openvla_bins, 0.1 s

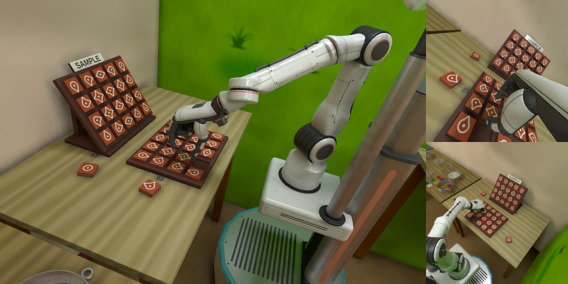R -98 20 914, -22 79 57, -91 -37 16, 34, tips 21 28 176, 21 105 178, 9 62 98, -14 57 85, -31 58 76. Base. Camera 602, 14 -83 -55

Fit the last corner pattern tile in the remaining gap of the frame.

121 134 116 127 131 128 66 128 128 128 128 128 128 128 128 128 129 127 128 128 128 128 128 128 128
